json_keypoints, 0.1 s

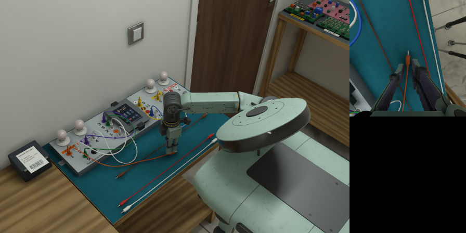R 545 -79 911, 0 0 -100, -95 33 0, 18. Base. Camera -166 676 2112, 48 -52 -70, -70 -71 5
{"arm": {"points": [544.4, -78.7, 1030.7, 562.5, -84.8, 910.7, 526.6, -72.4, 910.7]}, "base": [0.0, 0.0, 0.000]}

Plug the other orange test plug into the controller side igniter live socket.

{"arm": {"points": [544.7, -77.7, 1012.7, 562.6, -84.4, 892.7, 527.2, -70.8, 892.7]}, "base": [-0.1, 0.0, 0.000]}
